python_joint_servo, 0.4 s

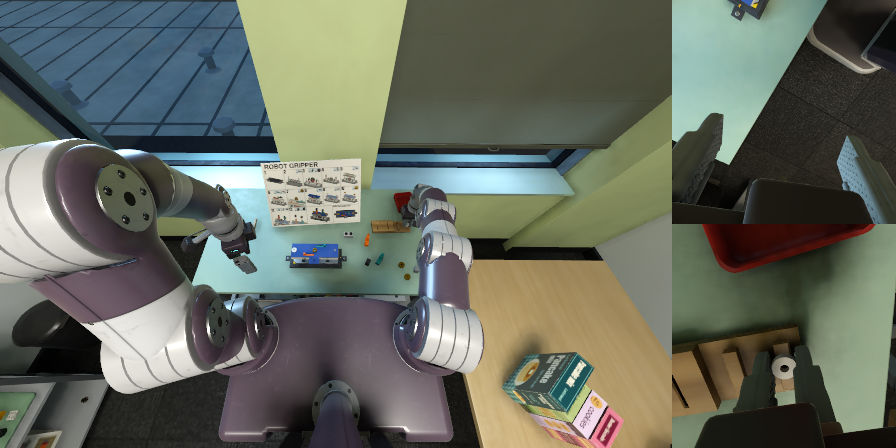R joints 16 93 8 31 0 48 -18, 575 -334 26, 0 0 -100, 3 -100 0, 19. L joints 15 -8 20 135 0 33 -85, 275 244 349, 0 0 -100, -94 -33 0, 94. Torso joints 834. Base. Head 0 58. Camera 12 0 916, 53 0 -85, 0 -100 0
right.servo_j([0.277, 1.623, 0.135, 0.541, 0.005, 0.840, -0.310])
right.gripper.move(0.019)
left.servo_j([0.254, -0.131, 0.345, 2.362, -0.002, 0.569, -1.482])
left.gripper.move(0.094)
torso.move(0.834)
base.move(0.000, 0.000, 0.000)
head.move(0.001, 1.007)

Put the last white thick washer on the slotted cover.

right.servo_j([0.250, 1.420, 0.262, 0.709, 0.005, 0.750, -0.316])
right.gripper.move(0.000)
left.servo_j([0.256, -0.132, 0.345, 2.363, -0.001, 0.568, -1.484])
